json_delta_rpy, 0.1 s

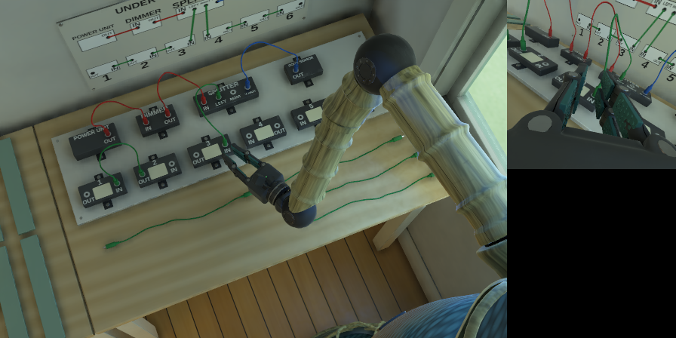R 749 17 98, 95 24 -17, 26 -97 6, 24. Camera 224 287 1571, 30 -19 -94, -53 -85 0

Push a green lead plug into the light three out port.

{"arm": {"position": {"x": -8.0, "y": 4.1, "z": 1.6}, "rotation": {"roll": -3.7, "pitch": 4.0, "yaw": 6.3}}}
